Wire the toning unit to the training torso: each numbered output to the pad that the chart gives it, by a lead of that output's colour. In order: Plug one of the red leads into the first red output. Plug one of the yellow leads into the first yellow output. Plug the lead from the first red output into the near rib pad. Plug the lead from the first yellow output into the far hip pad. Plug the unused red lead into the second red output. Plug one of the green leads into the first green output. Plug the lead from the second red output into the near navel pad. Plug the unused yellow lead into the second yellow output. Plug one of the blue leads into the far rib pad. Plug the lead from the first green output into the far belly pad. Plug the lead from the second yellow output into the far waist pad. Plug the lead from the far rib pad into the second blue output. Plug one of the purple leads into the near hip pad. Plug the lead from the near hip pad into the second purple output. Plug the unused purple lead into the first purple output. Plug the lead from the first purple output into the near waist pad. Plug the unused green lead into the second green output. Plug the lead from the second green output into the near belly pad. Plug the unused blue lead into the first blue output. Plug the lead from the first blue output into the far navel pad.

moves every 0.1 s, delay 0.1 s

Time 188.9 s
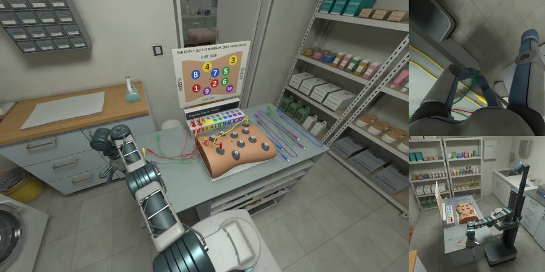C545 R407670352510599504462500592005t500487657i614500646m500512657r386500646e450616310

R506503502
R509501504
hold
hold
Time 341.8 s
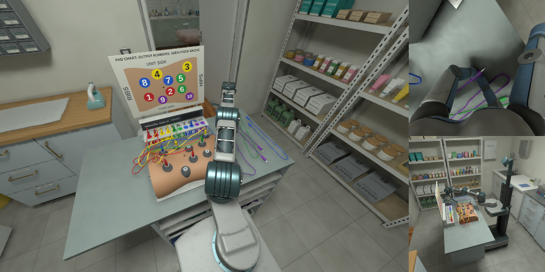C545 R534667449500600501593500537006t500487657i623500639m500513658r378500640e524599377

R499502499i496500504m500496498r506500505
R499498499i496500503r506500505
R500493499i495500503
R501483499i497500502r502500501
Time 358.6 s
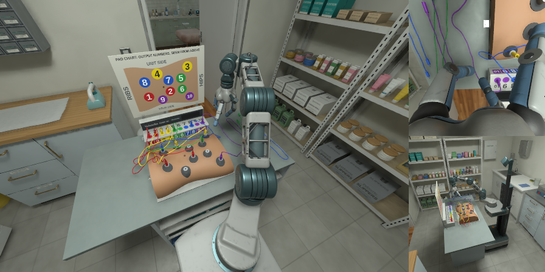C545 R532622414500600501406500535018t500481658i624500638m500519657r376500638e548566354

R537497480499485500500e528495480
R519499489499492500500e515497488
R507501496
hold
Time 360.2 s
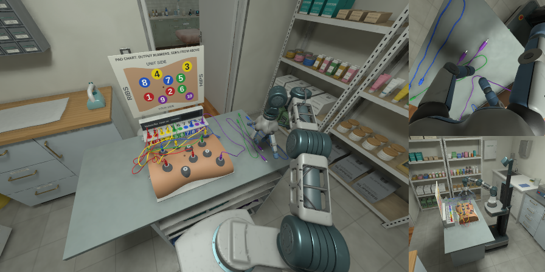C545 R577645382500600501407501462018t500481658i624500638m500519657r376500638e582590324

R515511488499493500500
R506504495
hold
hold
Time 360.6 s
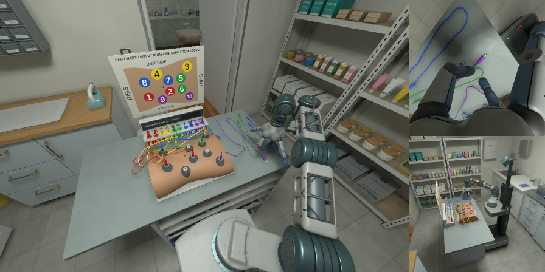C545 R582649378500600500410500456018t500481658i624500638m500519657r376500638e584592321

R501507497
R501508497
hold
R500500500
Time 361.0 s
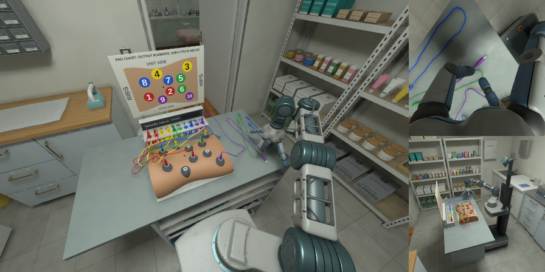C545 R582651378500600500410500457018t500481658i624500638m500519657r376500638e584594320

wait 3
R499500500
R498500501499501502500
R496501501498503503500
R495501502496504505500
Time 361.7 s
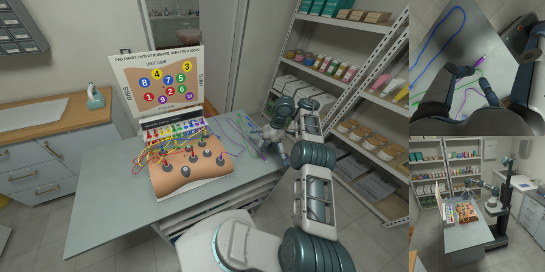C545 R581651378499600499409498458018t500481658i624500638m500519657r376500638e584593321

R493501502495505506500
R493501503495506507500e501484501
R492502502494507507500e499481499
R492502501494509507500e500479502
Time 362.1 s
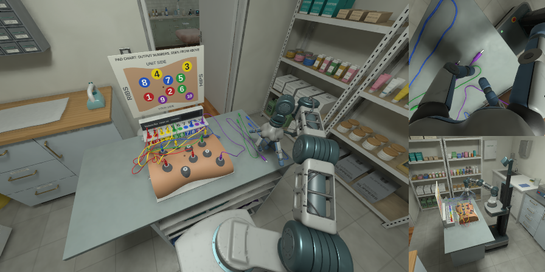C545 R578651378489599492407487466018t500481658i624500638m500519657r376500638e585586322

R492504502494510507500e500479503
R493505501494511507500e500477504
R494507499494511505500e497476503
R496509497495511503500e495476501
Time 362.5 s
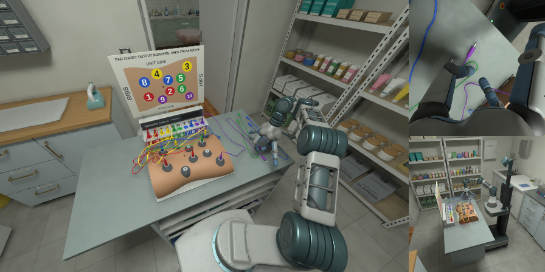C545 R575653379477596485405474483018t500481658i624500638m500519657r376500638e584576324

R499507498498508502500e493473500
R502498506504501500500e488468500
R505491513509493497500e482467498
R507489512511489493500e478470495
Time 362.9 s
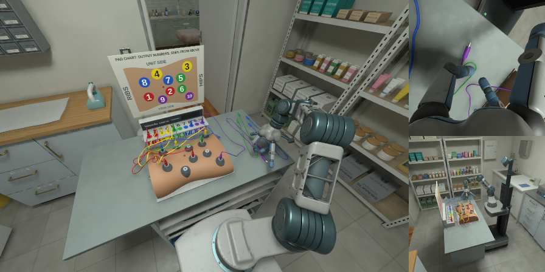C545 R574654380474596487405472488018t500481658i624500638m500519657r376500638e580564325

R508490505510488491500e475473492
R509493499508489490500e474477490
R508495495506489490500e474482490
R507496492504490490500e476486490
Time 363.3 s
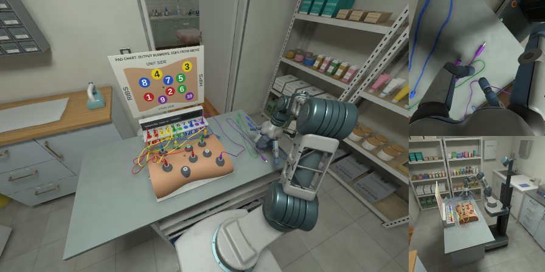C545 R579651382486599497406486470018t500481658i624500638m500519657r376500638e570554321

R506497491502491491500e479490491
R505498491501493492500e483493493
R504499493501495494500e487496495
R502500496
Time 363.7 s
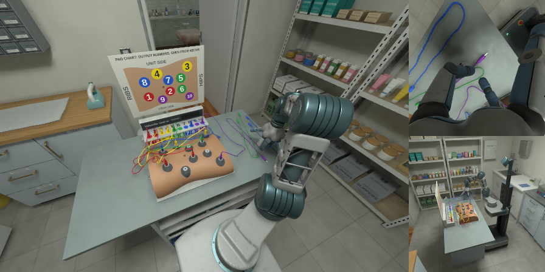C545 R582650378498600500409498458018t500481658i624500638m500519657r376500638e563551317

hold
R500500500
hold
hold
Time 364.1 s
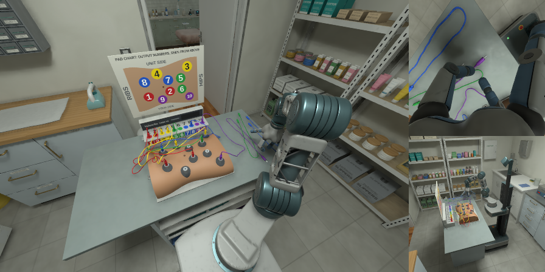C545 R582650378500600500410500457018t500481658i624500638m500519657r376500638e562551317

R498495503
R496492505
R496494504499499499500
hold
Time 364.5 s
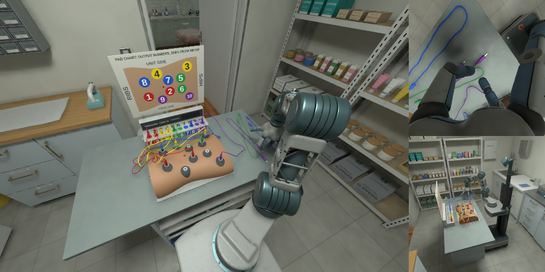C545 R581648379500600500410500457018t500481658i624500638m500519657r376500638e561551317

R500500500500500500500
hold
hold
R503516495
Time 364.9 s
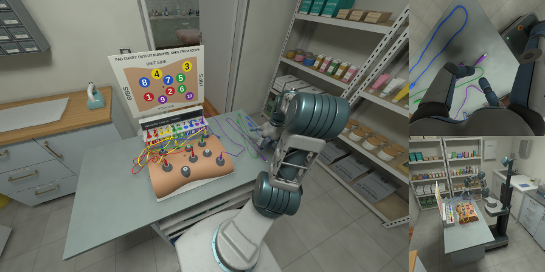C545 R581648379500600500410500457018t500481658i624500638m500519657r376500638e561551317

R505531490
R506535488
R504530491501501500500
R502525495
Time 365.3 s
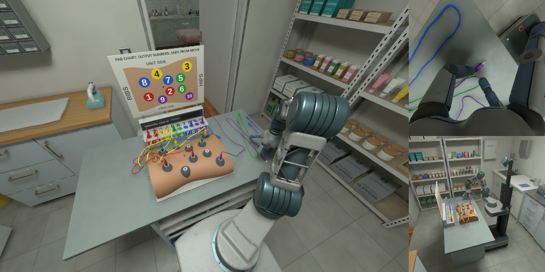C545 R583661375500600500410500457018t500481658i624500638m500519657r376500638e564552321

R501520498
R500512499
hold
hold
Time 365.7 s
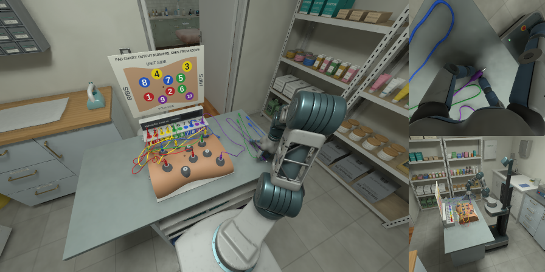C545 R583666374500600501409501458018t500481657i624500638m500518657r376500638e565553323

Rm500501501
Rt500504500m500496501
hold
Rt500505500m500496500
Rt500505500m500495500
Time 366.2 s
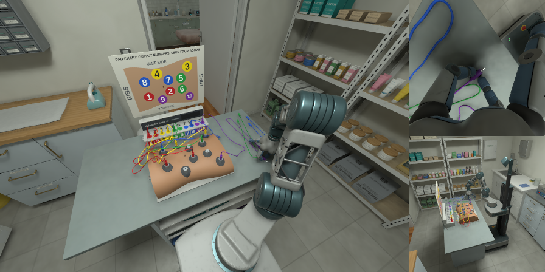C545 R583666374500600500409500457011t500485657i624500638m500515657r376500638e565553323

Rt500505500m500495500
Rt500501500m500499500
Rt500502498i499500501m500496497r502500501
Ri496500503r504500503
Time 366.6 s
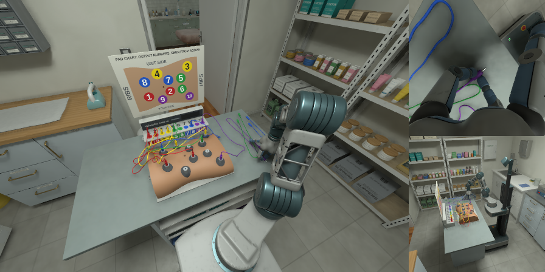C545 R583666374500600501409500458007t500488658i624500638m500514657r376500639e565553323

Rt500504499i495500504m500494498r506500505
Ri494500505r505500504
Ri493500505r505500504
Ri494500505r505500504
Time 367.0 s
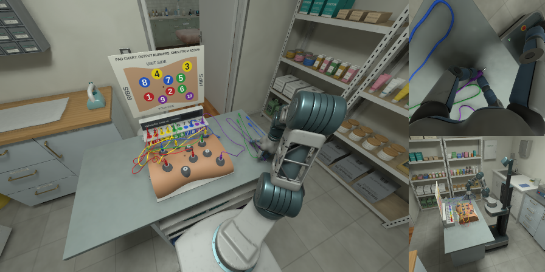C545 R583666374500600501409501458006t500488658i617500644m500513658r382500643e565553323

Rt500503498i495500504
Rr504500503
R500499500
R501494499
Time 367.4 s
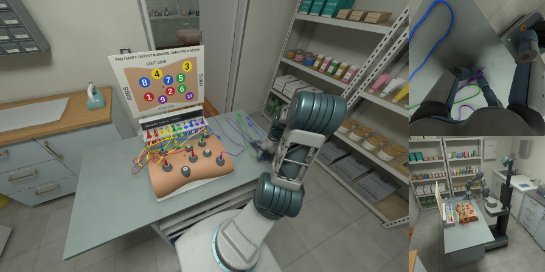C545 R583666374500600500409500458006t500488657i612500648m500513658r387500647e565553323

R500487494501500501500
R497482485503501502500i499500500r501500501
R494483468506502503500
R492489454508503503500
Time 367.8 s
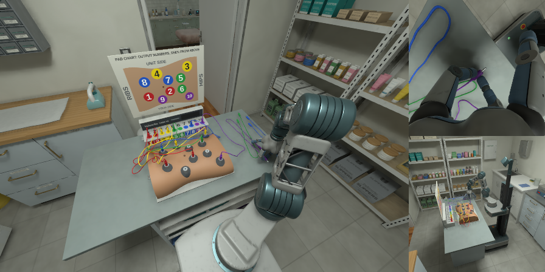C545 R582660367498600505409500459006t500488657i611500648m500513658r388500648e563550311

R493501455m500494497
R495513465501502501500e503499473
R499518477e511500489
R503517483e512500498
